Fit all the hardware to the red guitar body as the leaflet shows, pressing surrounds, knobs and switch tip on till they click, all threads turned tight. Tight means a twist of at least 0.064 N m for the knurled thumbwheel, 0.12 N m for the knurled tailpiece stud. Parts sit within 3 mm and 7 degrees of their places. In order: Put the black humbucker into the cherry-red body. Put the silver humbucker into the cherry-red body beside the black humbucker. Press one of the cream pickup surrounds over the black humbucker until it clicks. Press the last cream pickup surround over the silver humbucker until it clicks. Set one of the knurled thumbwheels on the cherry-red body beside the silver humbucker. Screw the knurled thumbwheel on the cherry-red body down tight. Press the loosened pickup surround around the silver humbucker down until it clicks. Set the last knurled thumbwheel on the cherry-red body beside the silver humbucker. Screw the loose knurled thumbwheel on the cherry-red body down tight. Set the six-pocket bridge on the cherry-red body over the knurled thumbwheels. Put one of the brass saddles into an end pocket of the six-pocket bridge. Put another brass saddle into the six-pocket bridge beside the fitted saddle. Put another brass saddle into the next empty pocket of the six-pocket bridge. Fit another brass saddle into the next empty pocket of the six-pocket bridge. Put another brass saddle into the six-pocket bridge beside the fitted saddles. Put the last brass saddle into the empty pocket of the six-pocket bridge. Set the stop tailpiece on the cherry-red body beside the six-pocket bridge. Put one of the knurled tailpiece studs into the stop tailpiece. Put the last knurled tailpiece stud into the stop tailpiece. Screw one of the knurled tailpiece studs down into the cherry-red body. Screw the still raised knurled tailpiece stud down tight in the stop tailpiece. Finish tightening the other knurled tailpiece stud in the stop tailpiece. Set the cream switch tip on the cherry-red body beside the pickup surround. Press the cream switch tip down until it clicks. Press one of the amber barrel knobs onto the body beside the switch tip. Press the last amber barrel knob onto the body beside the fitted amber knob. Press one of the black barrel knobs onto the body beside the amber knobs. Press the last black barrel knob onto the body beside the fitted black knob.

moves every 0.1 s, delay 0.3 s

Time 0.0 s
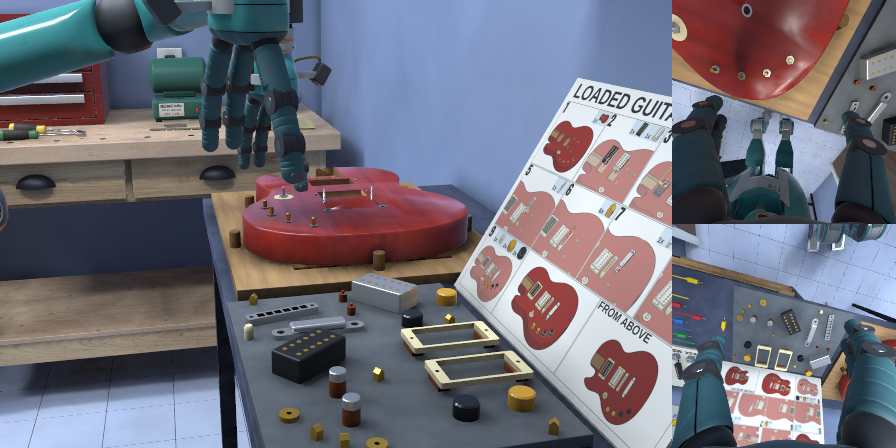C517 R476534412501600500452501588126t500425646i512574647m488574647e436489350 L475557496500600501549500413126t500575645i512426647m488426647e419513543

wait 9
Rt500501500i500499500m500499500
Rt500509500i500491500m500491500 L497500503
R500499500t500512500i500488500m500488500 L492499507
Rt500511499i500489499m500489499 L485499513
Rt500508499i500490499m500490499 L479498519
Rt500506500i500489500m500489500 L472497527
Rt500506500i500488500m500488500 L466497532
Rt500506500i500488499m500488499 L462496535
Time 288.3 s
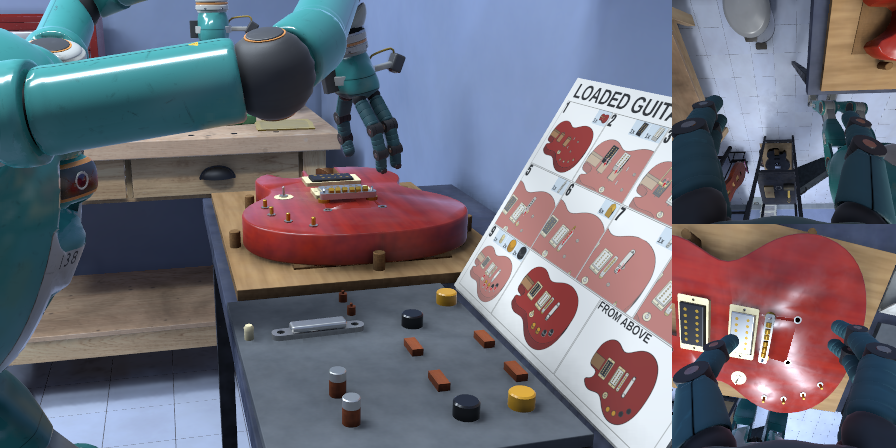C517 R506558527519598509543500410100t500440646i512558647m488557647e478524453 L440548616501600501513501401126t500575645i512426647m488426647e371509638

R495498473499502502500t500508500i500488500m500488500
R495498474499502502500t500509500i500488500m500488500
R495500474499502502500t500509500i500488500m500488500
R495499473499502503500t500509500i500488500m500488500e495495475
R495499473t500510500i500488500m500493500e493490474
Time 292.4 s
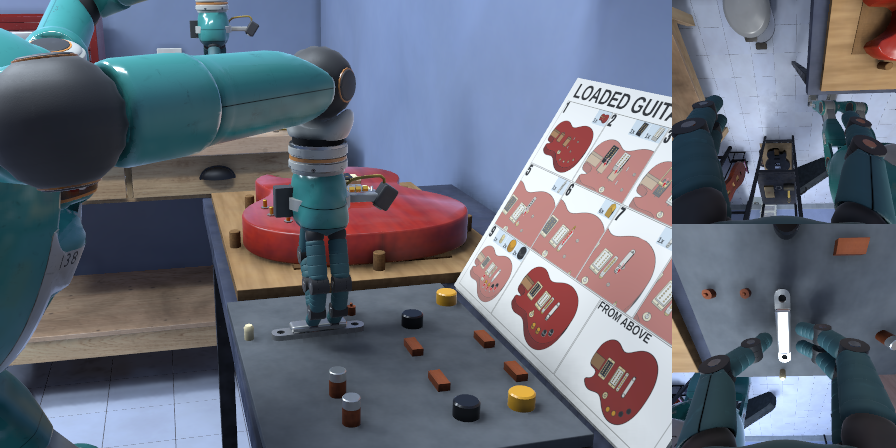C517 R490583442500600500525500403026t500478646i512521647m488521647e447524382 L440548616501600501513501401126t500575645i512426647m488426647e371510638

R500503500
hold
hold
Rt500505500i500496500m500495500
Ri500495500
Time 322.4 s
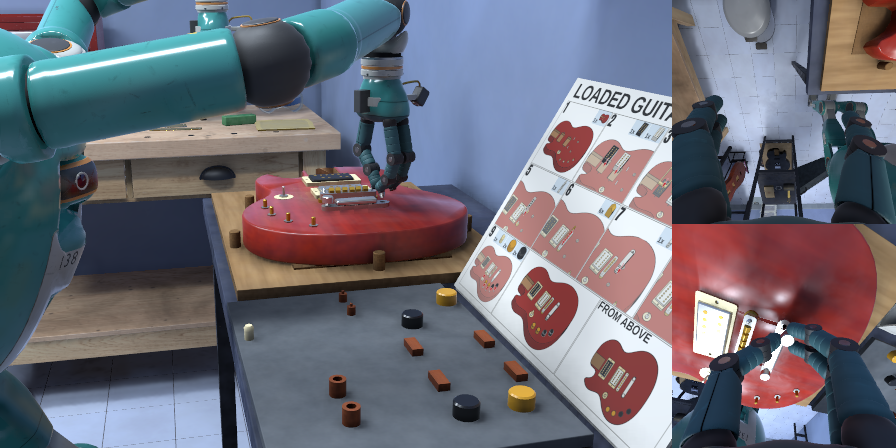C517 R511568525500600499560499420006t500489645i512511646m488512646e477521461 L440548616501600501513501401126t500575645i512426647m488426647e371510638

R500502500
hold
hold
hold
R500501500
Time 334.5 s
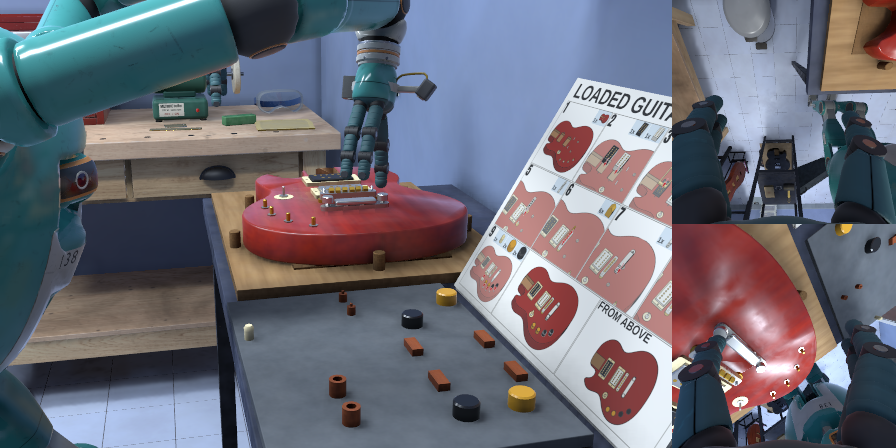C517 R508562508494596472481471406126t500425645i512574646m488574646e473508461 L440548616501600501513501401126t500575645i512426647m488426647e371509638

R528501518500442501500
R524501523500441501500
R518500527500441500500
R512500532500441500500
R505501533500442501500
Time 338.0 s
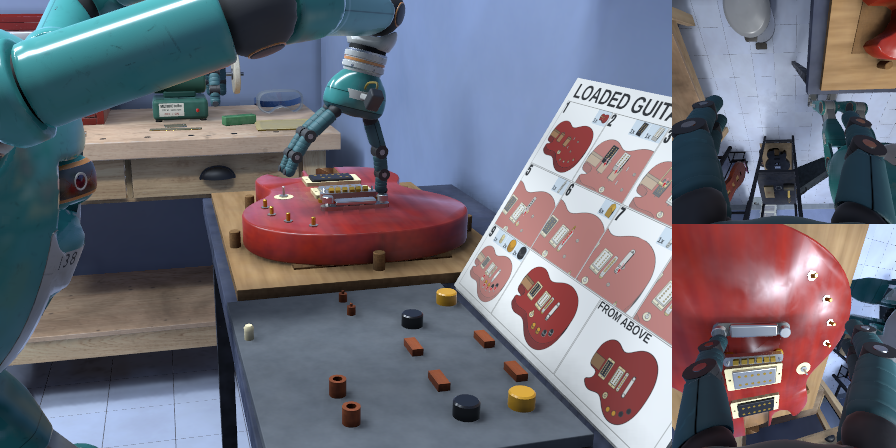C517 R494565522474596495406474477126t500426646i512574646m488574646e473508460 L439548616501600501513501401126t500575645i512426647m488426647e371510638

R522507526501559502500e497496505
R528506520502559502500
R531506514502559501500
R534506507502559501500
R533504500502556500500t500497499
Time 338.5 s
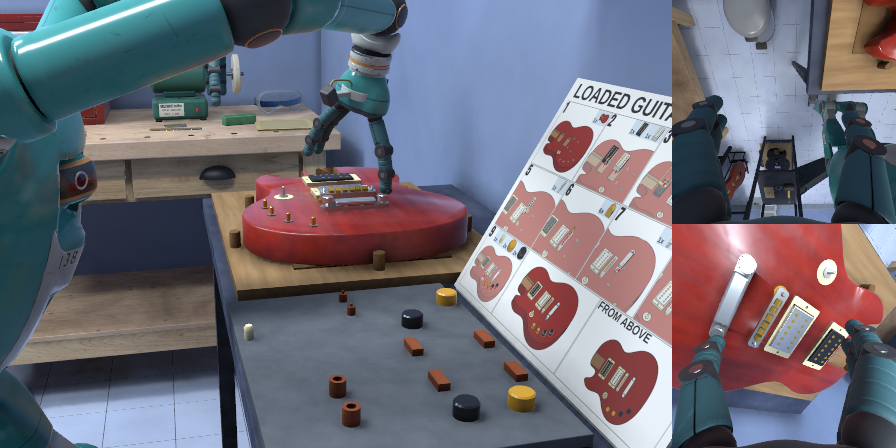C517 R501565539483596521437473573126t500424645i512574646m488574646e472506464 L439549616501600501513501401126t500575645i512426647m488426647e371509638

R521497497502535500500
R505491498502509501500
R488489501502479501500t500500501
R473495500501454501500t500503501
R468500495500444501500
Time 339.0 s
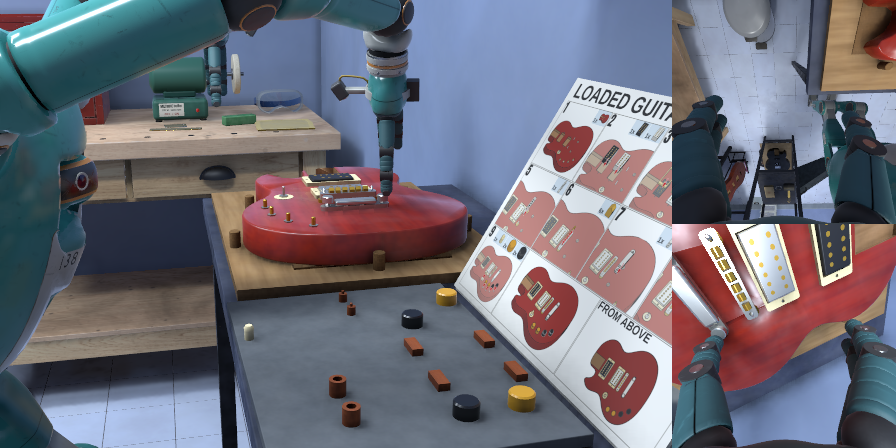C517 R515564542504596528513472595126t500422644i512574646m488574646e469502467 L440549616501600501513501401126t500575645i512426647m488426647e371510638

R469501487500442501500t500503501
R472501480500441501500
R477500475500441501500
R484500472499442502500
R491500469499442501500
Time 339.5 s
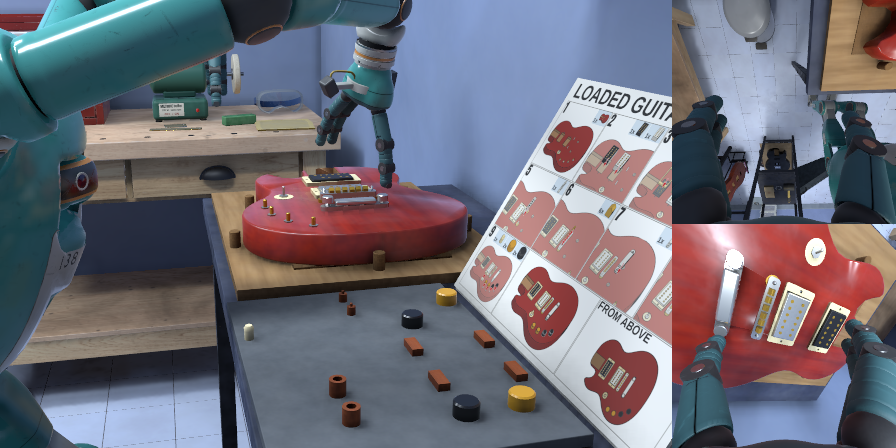C517 R501562538481596521435471570126t500424645i512574646m488574646e472505464 L440548616501600501513501401126t500575645i512426647m488426647e371510638

R497500468499442501500e500500500
R504500467499442501500
R511500469499442501500
R518500472499442502500
R524499477499441502500
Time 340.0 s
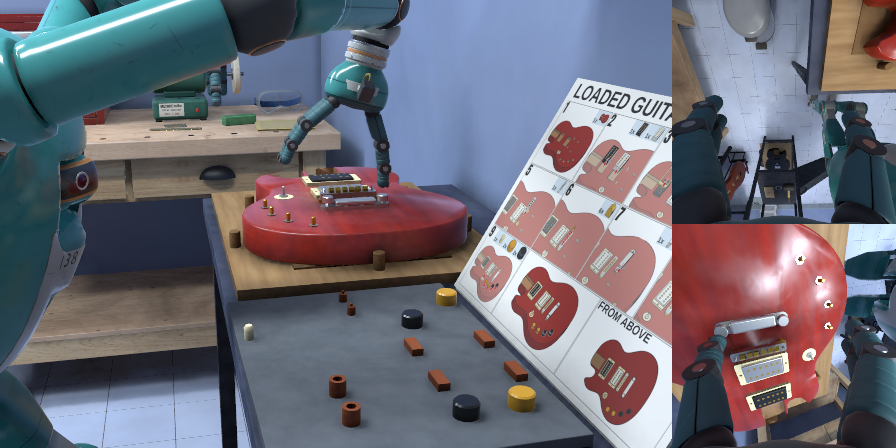C517 R495562521472596492408471474126t500425646i512574646m488574646e473507462 L440548616501600501513501401126t500575645i512426647m488426647e371510638

R529500483500441501500
R531500489500442501500
R533500496500442501500
R533500504500441500500
R532501511500441500500e500498499
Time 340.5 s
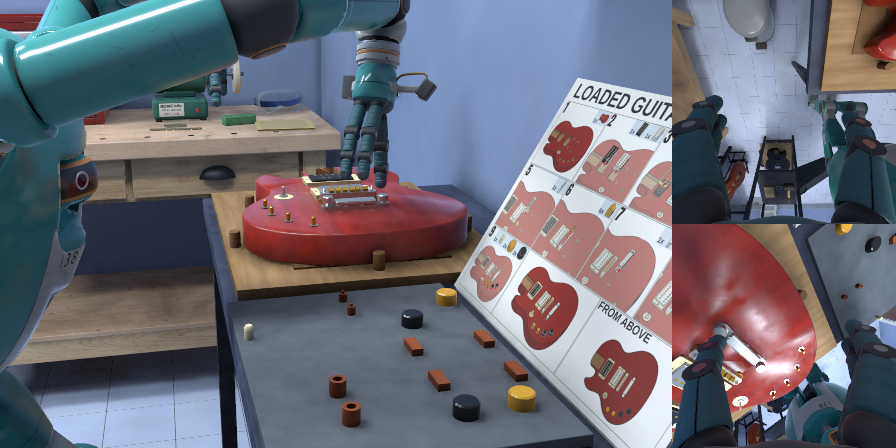C517 R508562508494596472481471406126t500425646i512574646m488574646e473508461 L440548616501600501513501401126t500575645i512426647m488426647e371509638

R528500517499442501500
R524500523499442501500
R518502528500442501500
R512501531500441501500
R505501533500441501500
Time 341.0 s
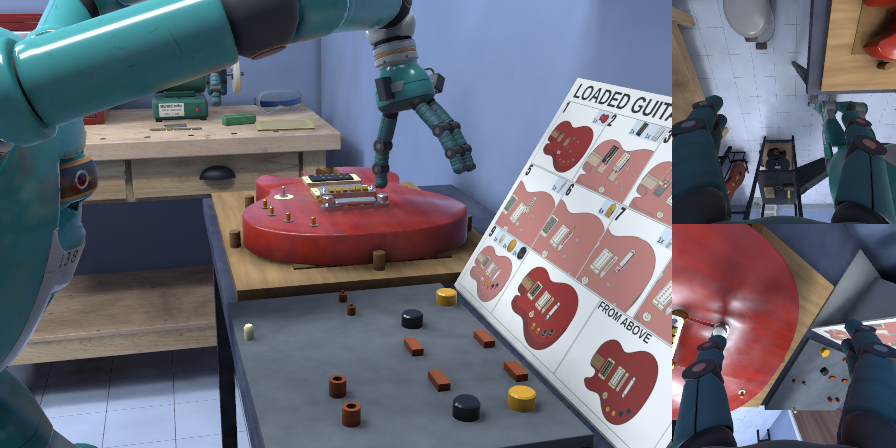C517 R525562513522596481574471440126t500425646i512574646m488574646e474508461 L440548616501600501513501401126t500575645i512426647m488426647e371509638

R498501533500442501500
R491501532500442501500
R486500527501446501500
R489500516501466500500
hold
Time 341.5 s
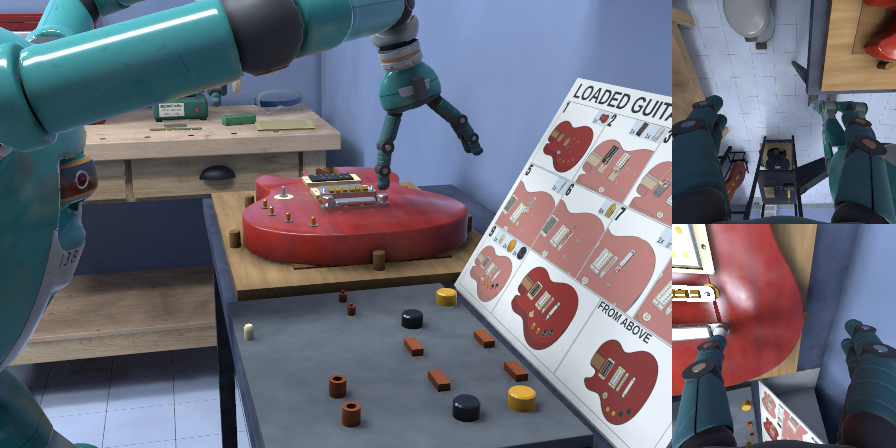C517 R528562531526596511588471539126t500425646i512574646m488574646e475513461 L440548616501600501513501401126t500575645i512426647m488426647e371509638

R499500500500498500500
hold
R500500500
R500502500
R500509500
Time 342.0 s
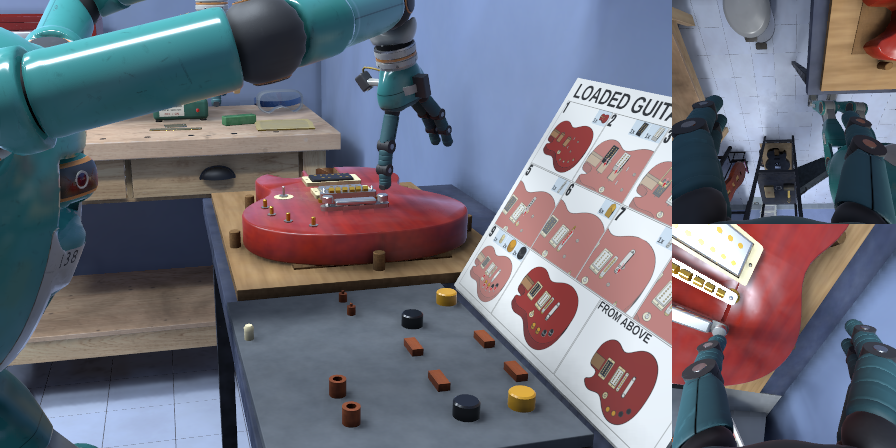C517 R524562537520596522564471571126t500425646i512574646m488574646e475515461 L440548616501600501513501401126t500575645i512426647m488426647e371509638

R502515498500504500500
R509512488500524500500
R513509476500546499500
R512509469500557498500
R506509467500559498500
R499508466500559497500t500498499
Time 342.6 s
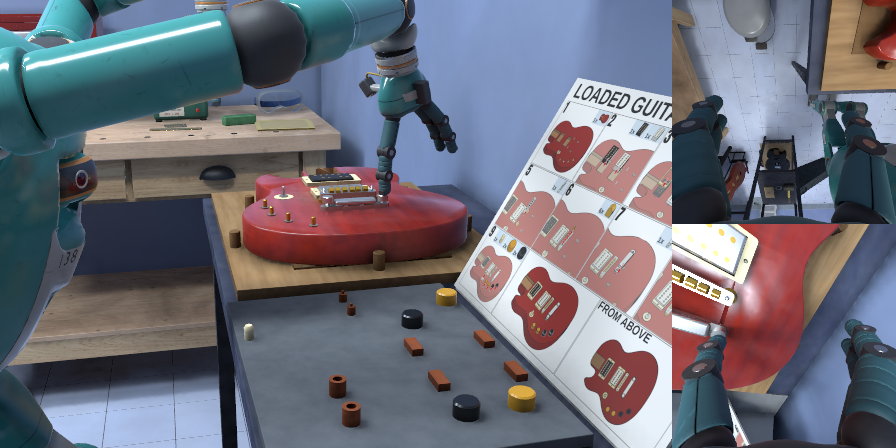C517 R526564535522596518574472560126t500426646i512574646m488574646e475516461 L440548616501600501513501401126t500575645i512426647m488426647e371509638

R492508467500559496500t500497499
R485507470499559496500
R478507475498559497500
R472507481497559497500
R468507487497559497500t500497498
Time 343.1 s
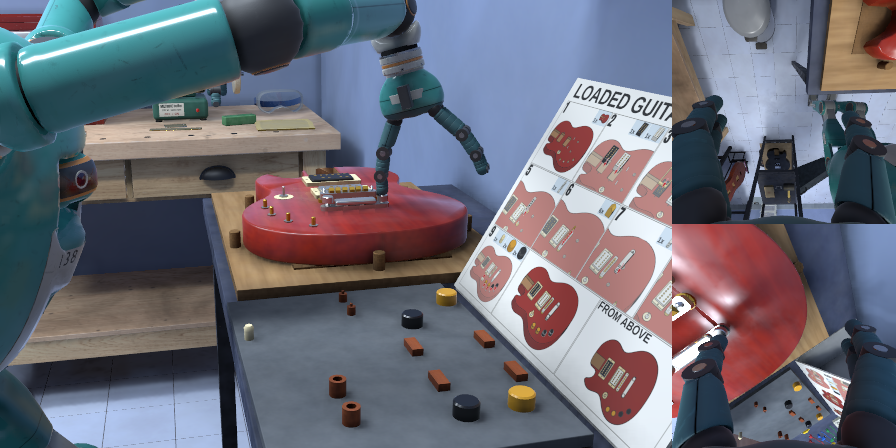C517 R528565517525596490589473463126t500426646i512574646m488574646e475512460 L440549616501600501513501401126t500575645i512426647m488426647e371509638

R467507494497559498500t500497498e499499503 Le500501500
R466507501497559499500t500496498e497495506
R467507508497559499500e498495509
R470507515497559500500e499500509
R474507521497558501500e499502510
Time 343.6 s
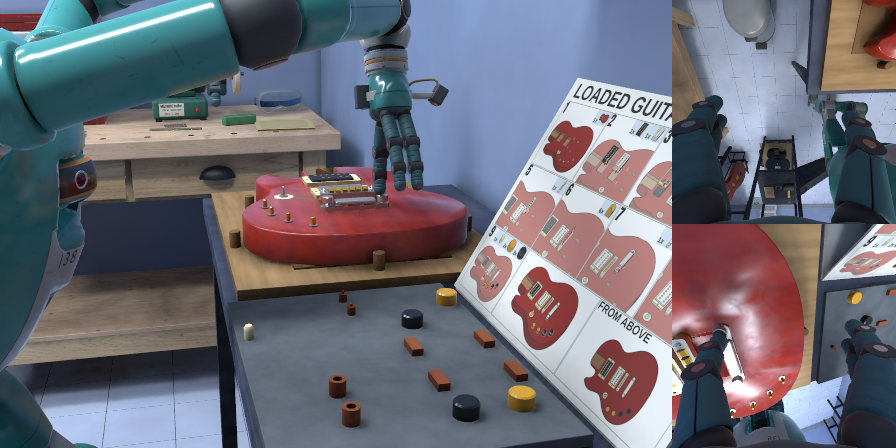C517 R512565507502597474508474404126t500426646i512574646m488574646e475511459 L440548616501600501513501401126t500575645i512426647m488426647e371509638

R479507527497559501500t500495498
R486507531498559502500
R493507533499559502500
R500507534499559502500
R507507533500559502500t500494498
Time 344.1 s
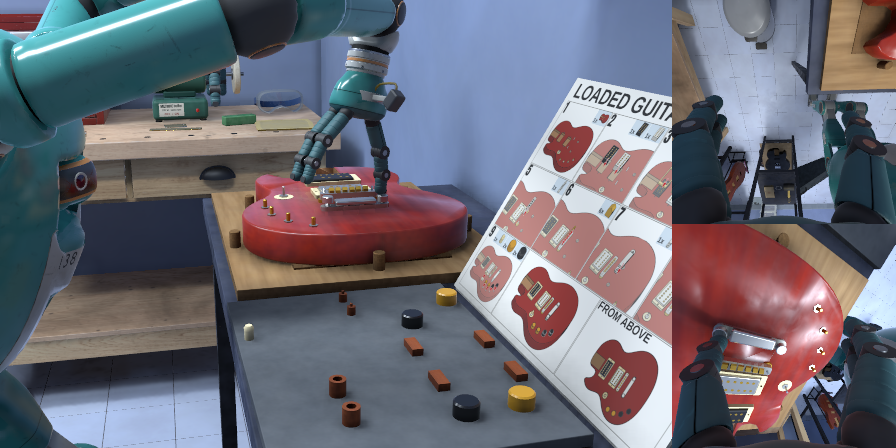C517 R496565516478597487418474449126t500426646i512574646m488574646e474508460 L439548616501600501513501401126t500575645i512426647m488426647e371510638

R515507530501559502500
R522507526501559502500e498498505
R528507521501559502500e496494506
R532506514502559502500
R534506507502559501500t500497499
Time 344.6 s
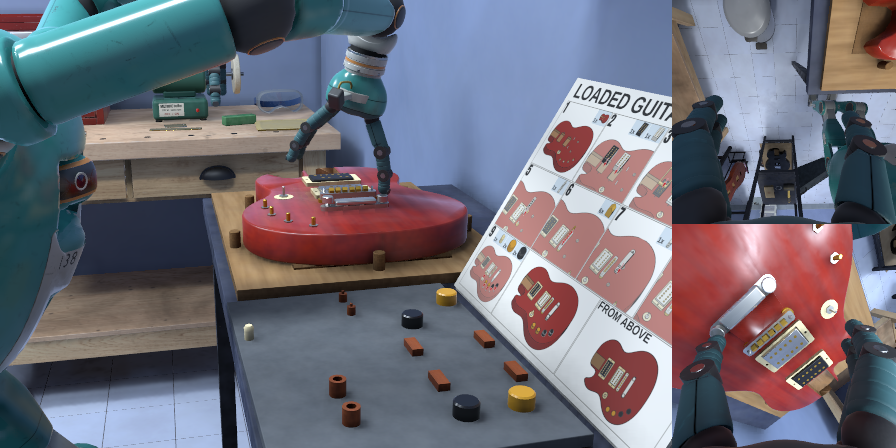C517 R497565535478596515417473549126t500424645i512574646m488574646e473507463 L439548616501600501513501401126t500575645i512426647m488426647e371510638

R532505500502555500500
R521497497502535500500
R505490498502509501500
R487489501502478501500t500499499
R473496499501454501500t500502501
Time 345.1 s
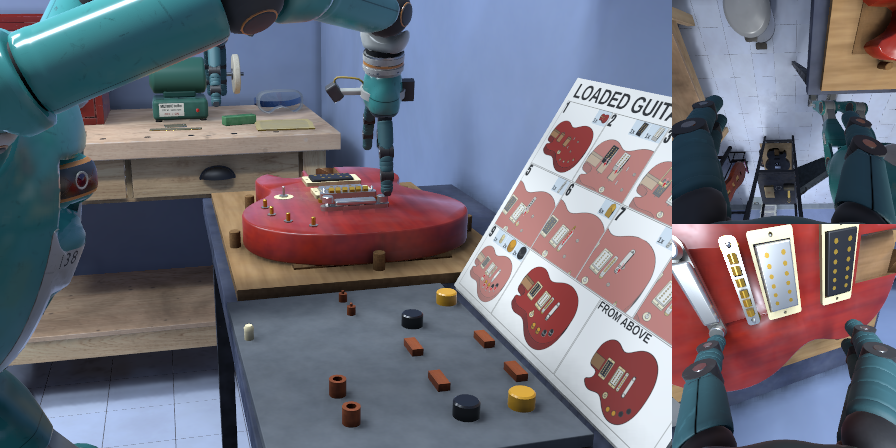C517 R514565543502596527503473596126t500424645i512574646m488574646e470502467 L440549616501600501513501401126t500575645i512426647m488426647e371509638

R468500494500444501500t500503501
R470500488500443501500t500503501
R473500481500442501500
R478500476499442502500
R483500471499441502500
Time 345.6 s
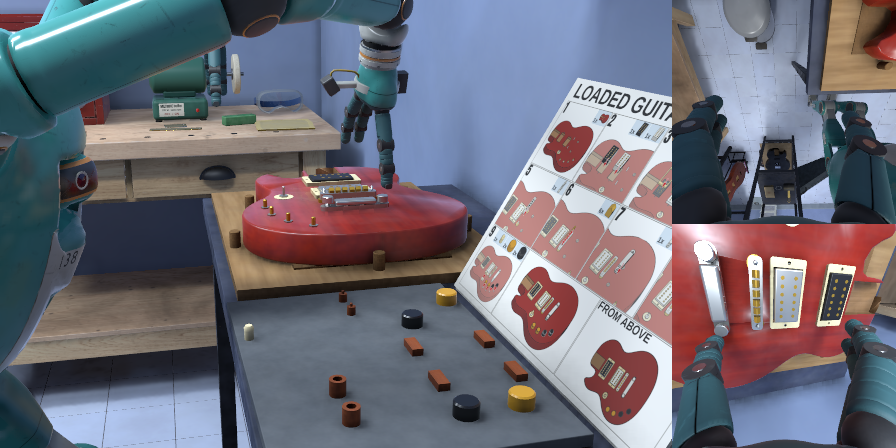C517 R505562541488596526461471587126t500423645i512574646m488574646e471503464 L440548616501600501513501401126t500575645i512426647m488426647e371509638

R490501469500442501500
R498500467500442501500
R504500467499442501500
R511500469499442501500e500498501
R518500473499442501500
